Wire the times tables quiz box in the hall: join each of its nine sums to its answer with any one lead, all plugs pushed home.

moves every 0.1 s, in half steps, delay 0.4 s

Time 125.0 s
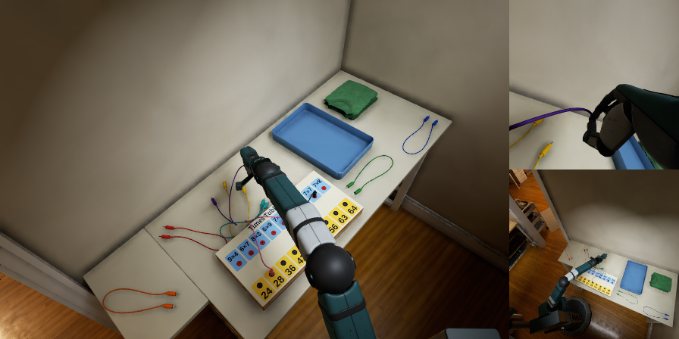C552 R477724430482594529475467591002t518534607i518558608m507545563e526661310

R590508424491532528500
R590516426491532528500
R588524426491534528500
R582542430493534528500
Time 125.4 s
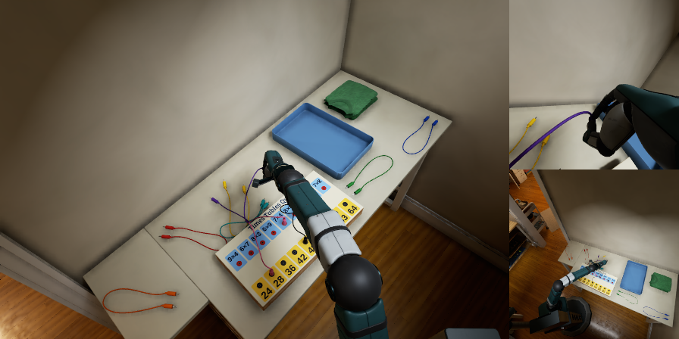C552 R493720419465589528509474596002t518535607i518558608m507545563e535650298

R573560437493532528500
R554582457493528526500
R535594472495522520500
R519580487497512512500t502517490i503484490
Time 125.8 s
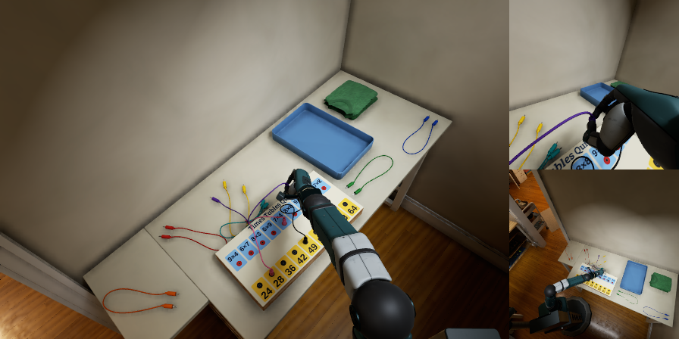C552 R511723403453582533538485591002t518535607i518558608m507545563e542642283

R510552494498506504500t502514492i503486492
R504524498i503487492
Rt501509495i501491495m500500499
R500502500500500500500
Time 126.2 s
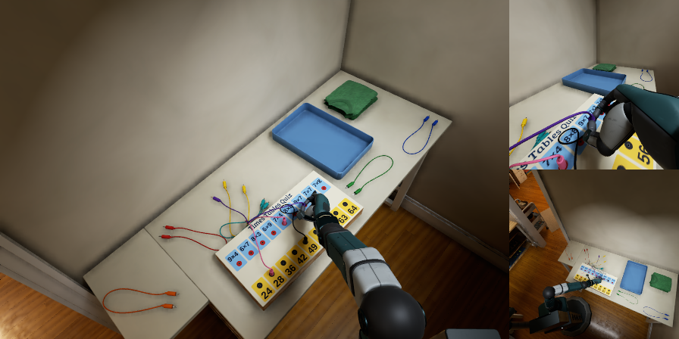C552 R522739393445573541558498582002t518535607i518558608m507545563e544642284

hold
hold
R494500506500498498500
R485500513500496498500
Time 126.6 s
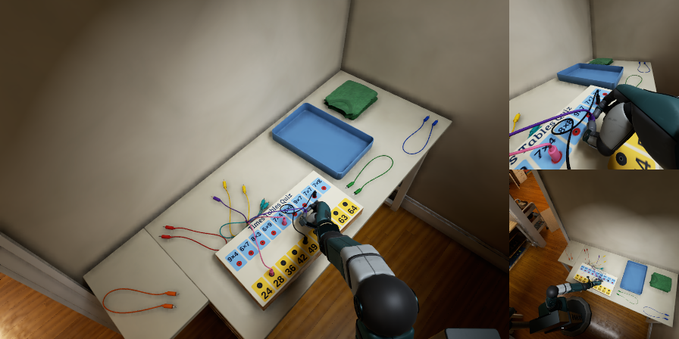C552 R524746392444572541560500580002t518535607i518557608m507545562e544644288

R475502525500492496500
R468504531500490494500
R475512521500492494500
R486516507
